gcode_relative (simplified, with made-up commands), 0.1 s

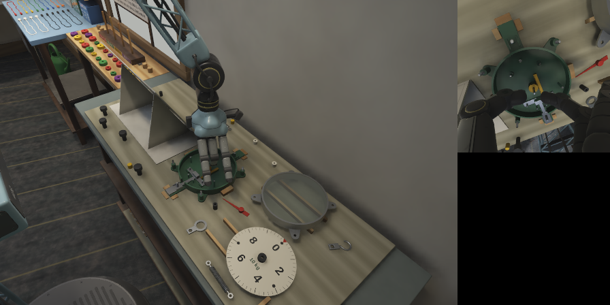R 643 -30 75, -7 -9 -99, -42 -90 11, 23, tips 0 -25 158, 30 125 157, 0 22 161, -30 122 159. Camera 268 -573 722, 46 56 -69, 78 -63 1

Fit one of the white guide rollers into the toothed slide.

G91 G1 X5.4 Y0.2 Z0.5 A0.4 B0.8 C9.0 S23.6
